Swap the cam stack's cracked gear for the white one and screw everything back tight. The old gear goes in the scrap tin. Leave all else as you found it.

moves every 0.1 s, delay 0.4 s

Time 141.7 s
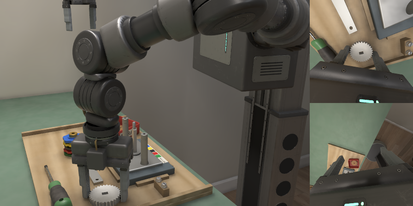C518 R435522528500600500548500588110e480443574 L475596386500600501599500485063e525497365

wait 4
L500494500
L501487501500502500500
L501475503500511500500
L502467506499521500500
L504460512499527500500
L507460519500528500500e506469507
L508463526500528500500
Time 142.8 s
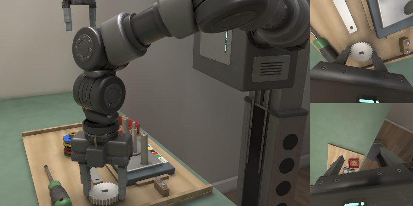C518 R435522528500600500548500588110e480443574 L475593386500600501598500482063e526494365

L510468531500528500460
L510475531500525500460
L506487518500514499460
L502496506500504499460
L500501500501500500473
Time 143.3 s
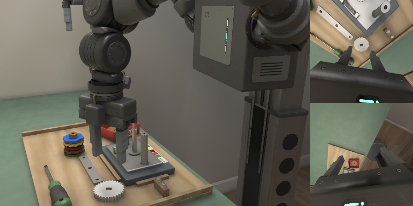C518 R435522528500600500548500588110e481443574 L478574395499600500579501439053e529480369

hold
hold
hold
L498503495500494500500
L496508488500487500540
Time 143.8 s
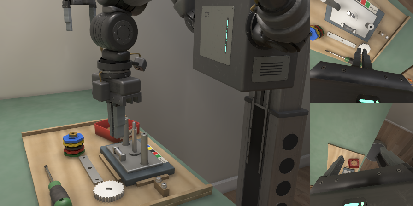C518 R435522528500600500548500588110e481443574 L480569402499600500568501426000e529477370

L495516484500484500540
L495522484500484500540
L496526485500484500540
L496526487500484500540
L496526489500484500527
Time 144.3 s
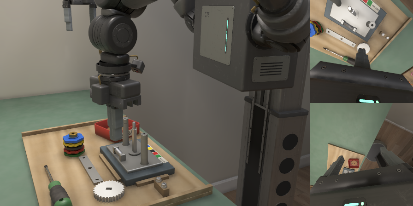C518 R435522528500600500548500588110e481443574 L479571399499600500576501434009e529480369

L496526490500484500500
L498522493500484500500
L499516497499485500500
L500509499499490500500
Le499499501
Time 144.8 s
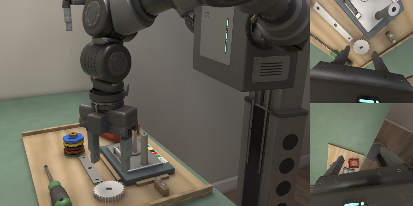C518 R435522528500600500548500588110e481443574 L477584392500600500591500459072e527490366

hold
hold
hold
L500502501
L500506501
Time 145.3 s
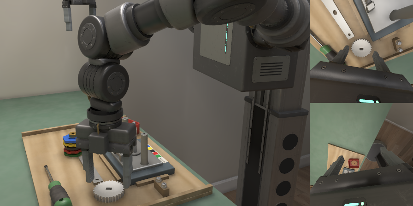C518 R435522528500600500548500588110e481443574 L477590390500600500597500475072e526493366

L500509501
L500511501
L500511500
L500509500
L500505500
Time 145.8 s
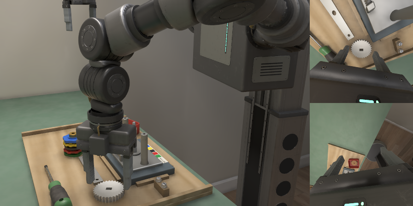C518 R435522528500600500548500588110e481443574 L477592391500600500597500475072e525494366

hold
L500500500
L500500500500500500460
L500500500500500500460
L500500500500500500460
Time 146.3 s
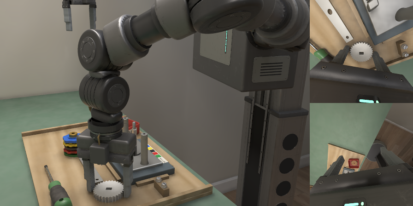C518 R435522528500600500548500588110e481443574 L477596391500600500597500475072e524496366

L500500500500500500460
L501500500500500500490
L501500500500500500490
L500500500500500500490
hold
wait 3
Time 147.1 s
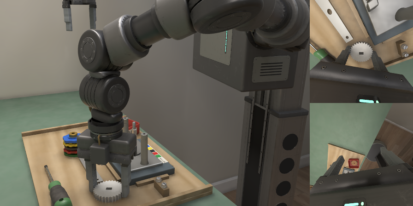C518 R435522528500600500548500588110e481443574 L477596391500600500597500475062e524496366

hold
L502497497
L503496495
L503498495501500500500
L502502497501500500510
L501503499
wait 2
L500500500500502500500
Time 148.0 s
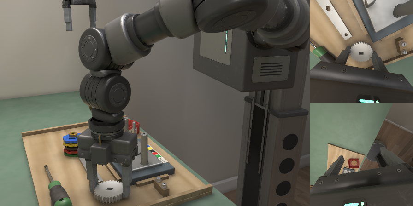C518 R435522528500600500548500588110e481443574 L478596389500600501597500475062e526496365

L500500500500513500500e501505498
L499500499500522500460
L499500499500517500460
L500500500500508500460
L501499501500502500460
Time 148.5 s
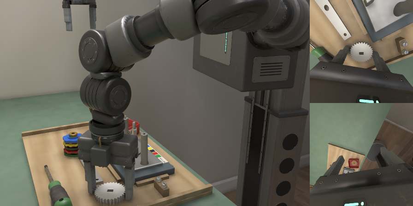C518 R435522528500600500548500588110e481443574 L478596389500600501595500468072e526497365

L501499500500500500490
L500500500500499500490
L500500500500499500490
hold
hold
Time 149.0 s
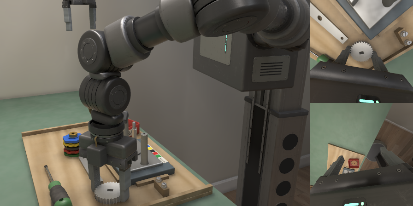C518 R435522528500600500548500588110e480443574 L478596389500600501588500453063e526498365

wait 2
L500494500
L500487500500502500500
L500475502500509501500
L501466505500516500500
L504460511500520500500
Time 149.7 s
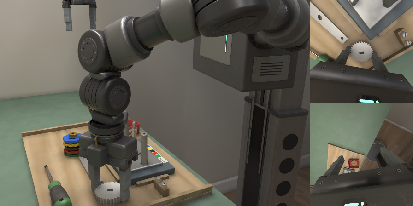C518 R435522528500600500548500588110e480443574 L478595389500600501589500454063e526497365

L505458517500521500500
L507460524500522500500
L508464529500521499500
L509468534500521500500e498474514
L511474537500521500500
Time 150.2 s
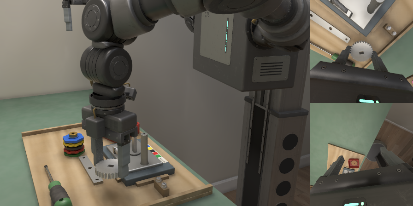C518 R435522528500600500548500588110e480443574 L479578393499600501573501432063e529487366

L512480541500521500500
L512487542500521500500
L511498539500521499500
L509508534500521499500
L506513522501521500500
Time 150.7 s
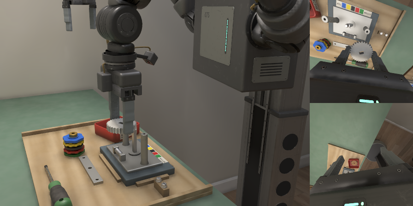C518 R435522528500600500548500588110e481443574 L484563411499600500543500410063e528475372

L503513510501520500500
L501509502501513500500e497502501
Le499499501
hold
hold
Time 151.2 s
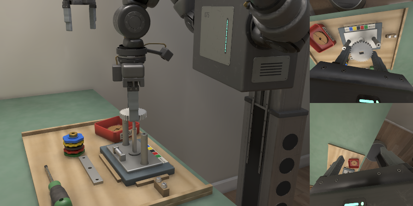C518 R435522528500600500548500588110e481443574 L487566425500600500507500400063e521475378

hold
hold
hold
L500501500
L500502500
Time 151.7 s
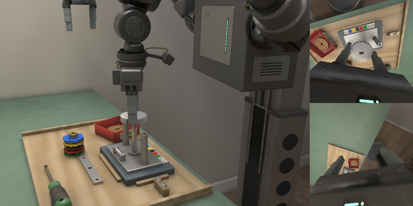C518 R435522528500600500548500588110e481443574 L487567425500600501502501400063e521475378

L501506500
L501509499
L500511499
L500510500
L500510500
L500510500
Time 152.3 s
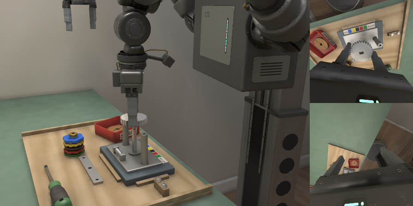C518 R435522528500600500548500588110e481443574 L488570425500600501503501400063e520476378

L500507500
hold
hold
hold
L500507500
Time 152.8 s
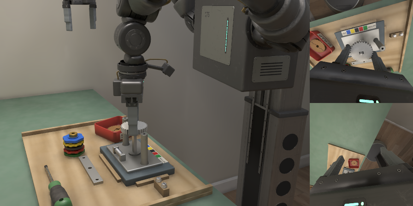C518 R435522528500600500548500588110e481443574 L488574425500600501503501400063e518480378

L500515500
L500519500
L499519500
L500519500
L500519500
L500516500
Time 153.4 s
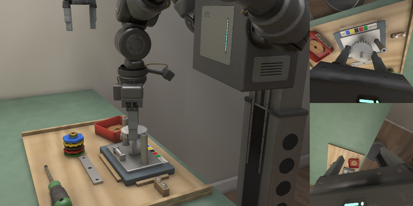C518 R435522528500600500548500588110e481443574 L488579425500600501503501400063e517483377

L500511500
L500505500
hold
hold
hold
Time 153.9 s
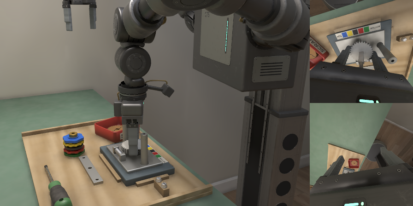C518 R435522528500600500548500588110e481443574 L487588425500600501502501400063e514490377

L500500500500500500513
hold
hold
hold
hold
hold
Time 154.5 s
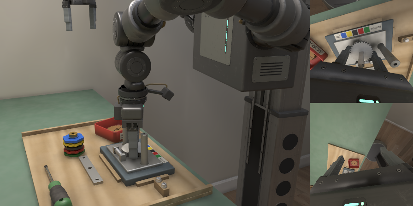C518 R435522528500600500548500588110e481443574 L487589425500600501503501400069e514490377

L500494500
L500485500e504486502
L500477500
L500474500
L501473500
L501473500
L497469501500491500500
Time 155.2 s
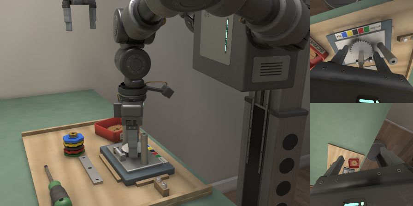C518 R435522528500600500548500588110e481443574 L487585424500600501503501400076e515486378

L490462503500474500500
L478464507499460500490e499477515
L462475512500452499500e485486525
L451493515500449499500
L446509516500448500500
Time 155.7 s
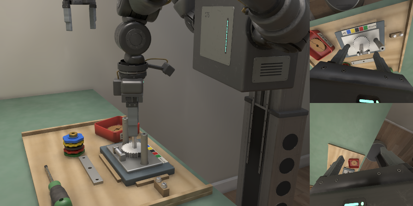C518 R435522528500600500548500588110e481443574 L487570425500600501512501401076e520476378

L448521515500448500500
L451527514500449500500e467527532
L458530513500448500500e471522534
L465530511499448501500e477522529
L476526507499452501500
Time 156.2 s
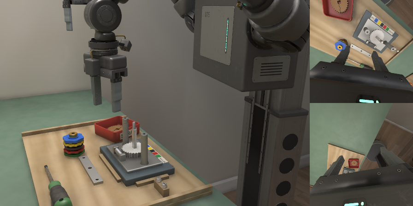C518 R435522528500600500548500588110e481443574 L465564431500600500583500444066e507478393

L486520504500459501500
L494512501500471501500
hold
L500501500
L500500501500500500500
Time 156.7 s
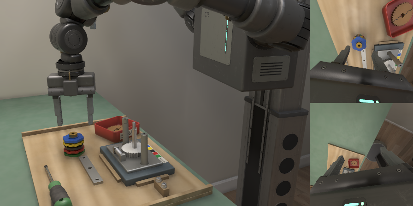C518 R435522528500600500548500588110e481443574 L447577437500600500596500530066e496490405

hold
hold
hold
hold
hold
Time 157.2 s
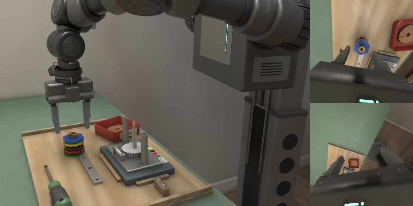C518 R435522528500600500548500588110e481443574 L446579437500600500588500547066e495492405

L501503500
L501508500
L501517500
L500525500
L500530500
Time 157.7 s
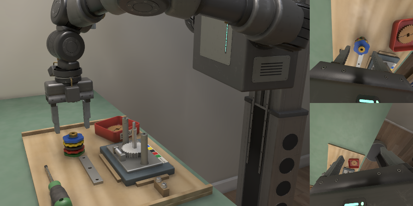C518 R435522528500600500548500588110e481443574 L446580437500600500588500547066e495492405

L500529500
L500522500
L500514500
hold
hold
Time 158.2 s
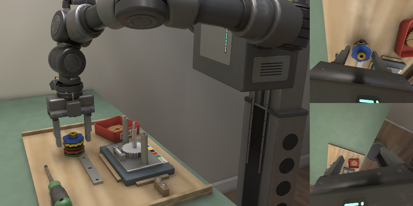C518 R435522528500600500548500588110e481443574 L446592437500600500588500547066e494500405

hold
L500500500500500500460
L500500499500500500460
L500500500500500500460
L500500500500500500460
L500500500500500500490
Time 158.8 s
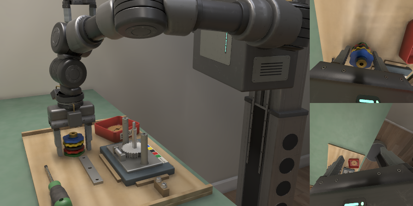C518 R435522528500600500548500588110e481443574 L446596437500600500588500547066e493503405

L501500500500500500490
L501500500500500500490
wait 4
L500494500
L500487500
L503475499e505480496
L509467497e508474492
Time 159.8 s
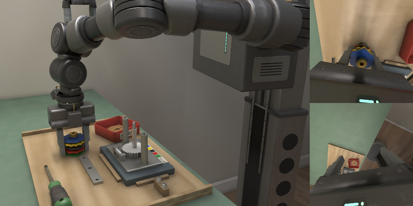C518 R435522528500600500548500588110e481443574 L447596437500600500588500547052e493503405

L518461495e513470485
L525460493e518464482
L532463490e522465478
L536467489e525470475
L539471488e527475473
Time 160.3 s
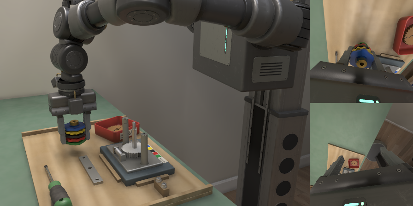C518 R435522528500600500548500588110e481443574 L450583436500600500588500547052e497493401

L541475488e529472476
L544480487e530474477
L545484487
L543494487
L536503489
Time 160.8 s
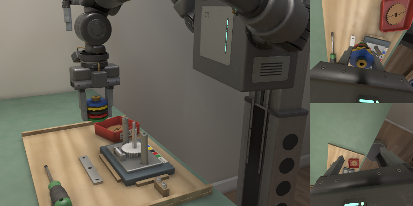C518 R435522528500600500548500588110e481443574 L468567430499600500588501547052e510477389

L523510493
L511511497
L503508499
L501503500
hold
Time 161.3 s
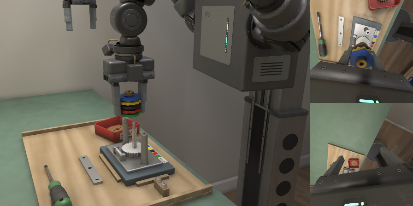C518 R435522528500600500548500588110e480443574 L487565425500600500588500547052e521474378

hold
hold
hold
hold
L500501500
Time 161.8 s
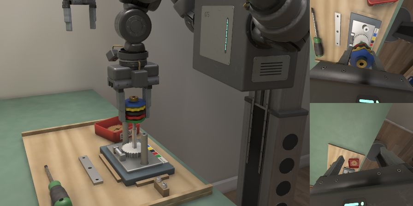C518 R435522528500600500548500588110e480443574 L488567424500600500588500547052e521475377

L500502500
L500506500
L500509500
L500510500
L500510500
L500510500
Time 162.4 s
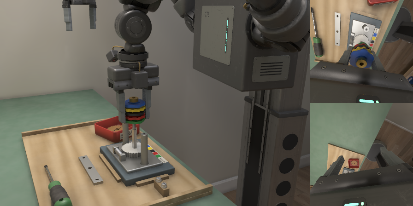C518 R435522528500600500548500588110e480443574 L488568424500600500588500547052e520476377

L500510501
L500506501
hold
hold
hold
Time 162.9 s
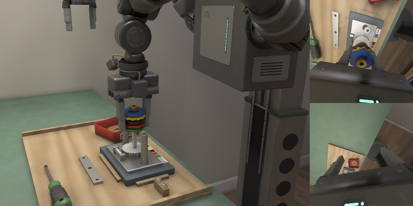C518 R435522528500600500548500588110e480443574 L488574424500600500588500547052e518480377

hold
L500509500e498503500
L500518500e495509501
L500522500
L500521500
L500516500
L500511500
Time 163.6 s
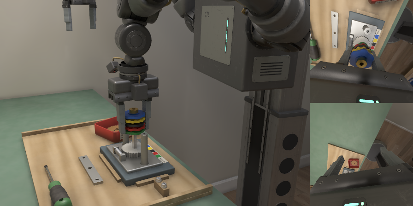C518 R435522528500600500548500588110e481443574 L488577424500600500588500547052e517482377

L500506500
hold
hold
L501501500500499500514
hold
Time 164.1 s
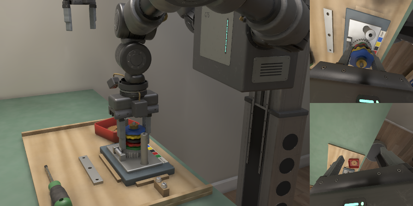C518 R435522528500600500548500588110e481443574 L488585424500600500588500547052e515488377

L501501500500500500500
hold
L500498500
L500491500
L500482500
L500477500
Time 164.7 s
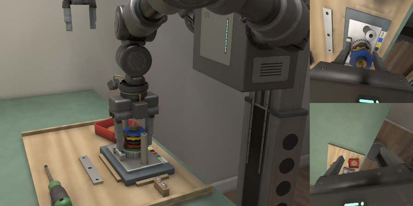C518 R435522528500600500548500588110e481443574 L488586424500600500588500547066e515488377

L500476500
L500477500
L499477499e508480502
L491471497e508479504
L482468493500500500474e507480505
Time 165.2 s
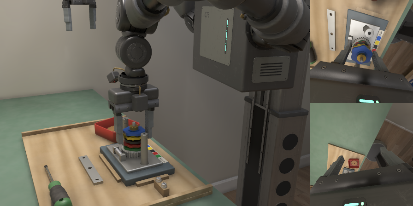C518 R435522528500600500548500588110e481443574 L488578424500600500588500547066e517482377

L470480489
L461498485
L459516484
L463527486
L471537489
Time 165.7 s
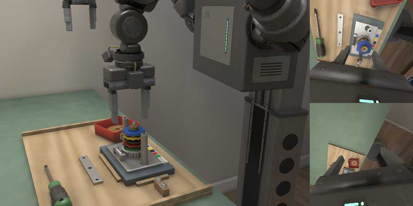C518 R435522528500600500548500588110e481443574 L483564422500600500588500547058e520474379

L478541491e482526507
L486543494e485526505
L491539497
L496530499
L499520500
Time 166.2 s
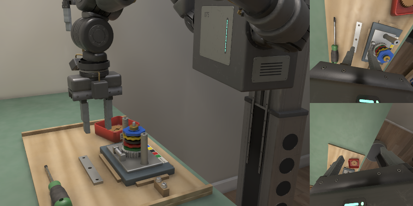C518 R435522528500600500548500588110e481443574 L465576416500600501588499547040e511484383

L500509500
hold
hold
hold
hold
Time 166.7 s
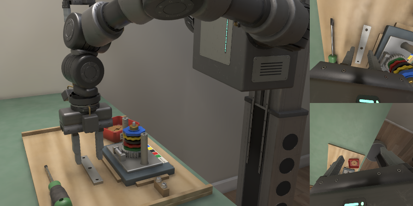C518 R435522528500600500548500588110e480443574 L461591414500600500588500547040e507493384

L500503500
L500506500500501500500
L500508501
L500508501
L501508500
L501507500
